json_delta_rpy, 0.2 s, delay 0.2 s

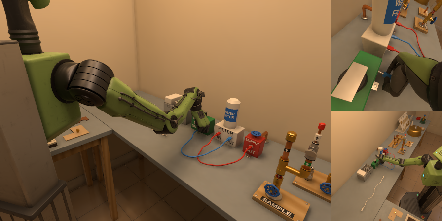R 580 -445 38, 34 15 -93, -59 -73 -34, 2, tips 17 34 106, 18 57 108, 7 46 63, -10 43 55. Base. Camera -377 -498 567, 89 24 -40, 26 -97 0

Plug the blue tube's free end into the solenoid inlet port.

{"arm": {"position": {"x": -1.4, "y": 0.5, "z": -0.2}, "grip": 0.00, "thumb": {"thumb_x": -0.5, "thumb_y": -3.8, "thumb_z": 2.8}, "index": {"index_x": -1.1, "index_y": 3.5, "index_z": 2.9}, "middle": {"middle_x": 0.0, "middle_y": 0.0, "middle_z": -1.1}}}
